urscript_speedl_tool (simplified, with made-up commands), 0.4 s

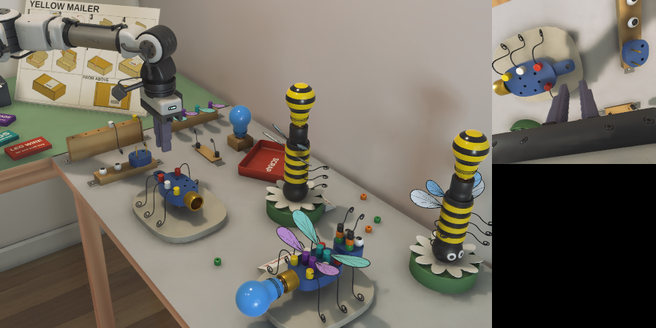R -178 604 1105, -1 100 -2, -54 1 84, 17. Base. Camera 1493, 0 51 86, 100 0 0

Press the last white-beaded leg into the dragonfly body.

speedl(in_tool([0.038, 0.240, -0.003, -0.02, 0.03, 1.37]), a=5)
rq_move(206)
set_base([0.000, 0.000, 0.000])
